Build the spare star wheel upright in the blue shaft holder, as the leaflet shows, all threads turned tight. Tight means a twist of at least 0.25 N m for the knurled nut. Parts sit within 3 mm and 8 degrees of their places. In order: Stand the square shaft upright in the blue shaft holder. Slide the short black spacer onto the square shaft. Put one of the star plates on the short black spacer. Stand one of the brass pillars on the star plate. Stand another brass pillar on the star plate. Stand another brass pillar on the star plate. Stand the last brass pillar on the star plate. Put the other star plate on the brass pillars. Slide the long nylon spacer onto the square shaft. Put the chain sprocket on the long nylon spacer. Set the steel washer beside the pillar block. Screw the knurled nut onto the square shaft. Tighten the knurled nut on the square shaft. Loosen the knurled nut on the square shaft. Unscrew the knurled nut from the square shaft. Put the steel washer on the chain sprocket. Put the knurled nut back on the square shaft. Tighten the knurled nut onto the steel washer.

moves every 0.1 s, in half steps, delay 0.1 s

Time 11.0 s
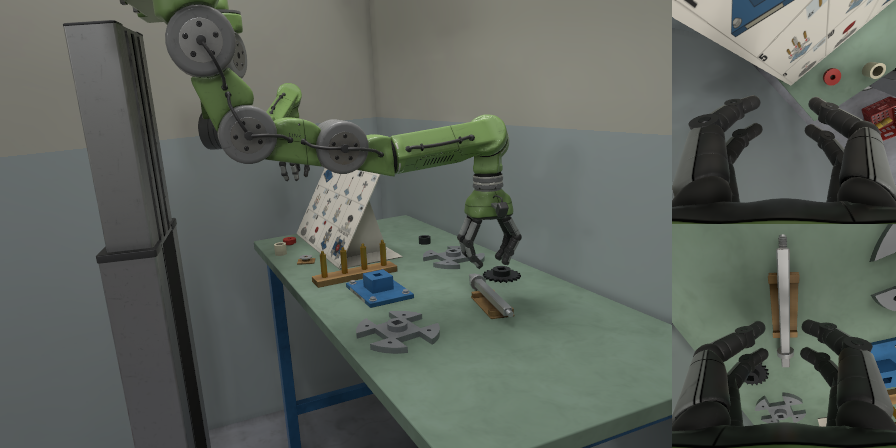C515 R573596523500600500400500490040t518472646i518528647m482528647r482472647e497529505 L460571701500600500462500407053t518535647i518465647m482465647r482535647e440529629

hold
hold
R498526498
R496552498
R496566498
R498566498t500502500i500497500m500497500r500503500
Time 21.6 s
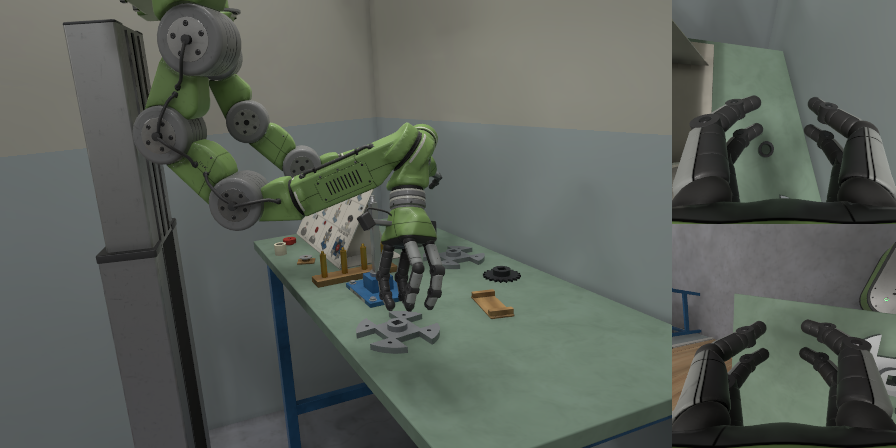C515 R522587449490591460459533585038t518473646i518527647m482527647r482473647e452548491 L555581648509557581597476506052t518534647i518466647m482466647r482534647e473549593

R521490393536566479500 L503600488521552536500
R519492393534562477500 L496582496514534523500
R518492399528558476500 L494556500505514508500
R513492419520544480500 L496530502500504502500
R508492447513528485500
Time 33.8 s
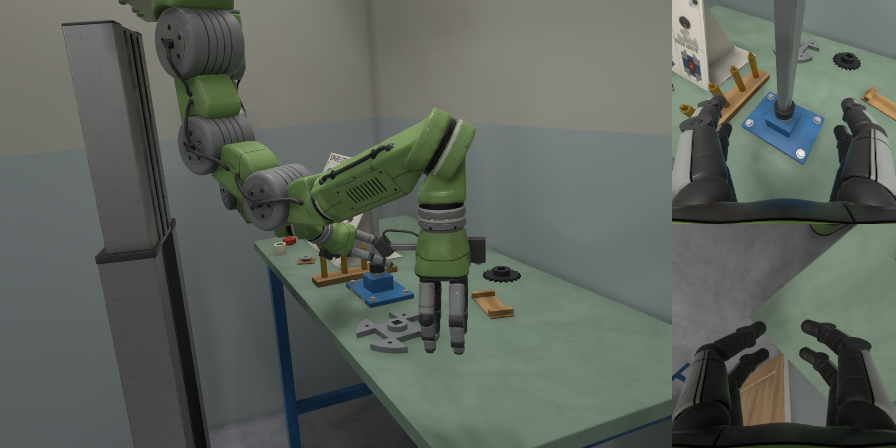C515 R529585417500600500528500596038t518473646i518527647m482527647r482473647e473543466 L507593543555553565576500436126t518573647i518426647m482426647r482573647e438556572

hold
L500498500496496498500t500495500i500504500m500504500r500497500
L508494495489486491500t500489500i500510500m500509500r500491500
L521488490477474486500t500488500i500511499m500511499r500489499
L537482487464458477500t500490500i500510499m500510499r500490499
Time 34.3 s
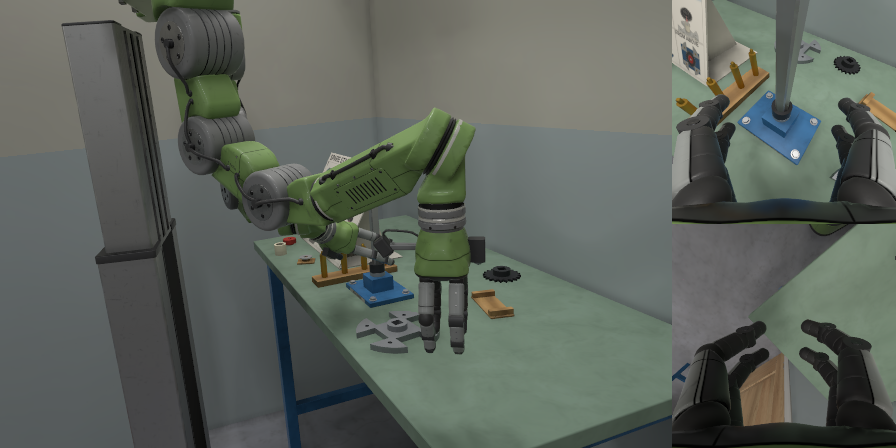C515 R529585418500600500528500596038t518473646i518527647m482527647r482473647e473543466 L508592542552554565581492442117t518566647i518433647m482433647r482567647e439556570

L551480488456446470500t500493500i500511500m500510500r500490500
L561480495454440468500t500495500i500512500m500512500r500488500
L562480501455438466500t500495500i500512500m500512500r500488500
L563478509455436464500t500494500i500511500m500511500r500489500
L563480517459436464500t500493500i500512494m500512494r500488494
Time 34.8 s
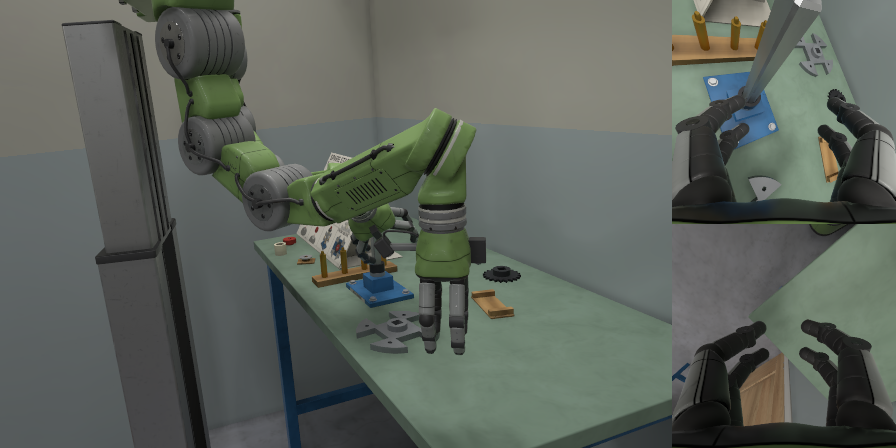C515 R529585417500600500528500596038t518473646i518527647m482527647r482473647e473543466 L525587541533570563587451508086t518554647i518452647m482452647r482548647e454548560

L562484527461434463500t500492500i500512490m500512490r500488490
L561486535463432463500t500492499i500512485m500512485r500488485
L560490545465430465500t500491495i500509489m500509489r500491489e547484512
L556494553467430465500t500491492i500503494m500503494r500496494e543488520
L553498561469430465500t500491488i500502498m500502498r500498498e538490525
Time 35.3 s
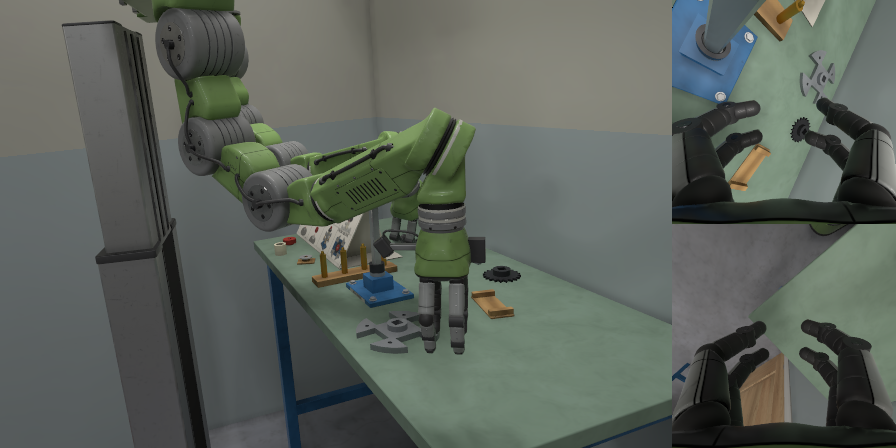C515 R529585418500600500528500596038t518473646i518527647m482527647r482473647e473543466 L542585551519581555540443572055t518540642i518469631m482469631r482531631e467542562

L553498567469430465500t500490490e534490531
L548506574471428465500t500491498i500509497m500509497r500491497e531494537
L546510580471426465500t500503502i500501500m500501500r500499500e525496538
L541516586473428466500t500501498e521498542
L541520590475428468500t500499495i500497501m500497501r500503501e518500544
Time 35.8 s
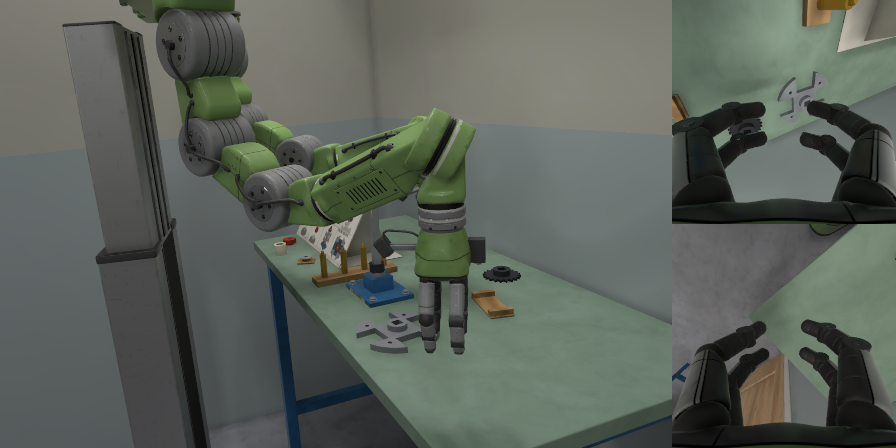C515 R529585418500600500528500596038t518473646i518527647m482527647r482473647e473543466 L556588571513590542465465587045t518533635i518472630m482472630r482528630e475540572

L538528595477426468500t500494497i500507497m500507497r500493497e518504546
Re502500498 L536538597477426468500t500499498i500499500m500499500r500501500e518508546
L531550589478430470500t500500499
L522558574482440476500
L511556541489466485500
